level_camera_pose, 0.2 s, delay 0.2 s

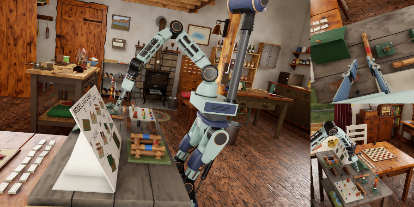R -186 358 1301, -32 95 -4, -12 0 99, 35. Base. Camera 457, 3 23 97, 99 -14 0
R454589575468595496488500599035 B500500500

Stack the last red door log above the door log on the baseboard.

R447595583468595496488500599035
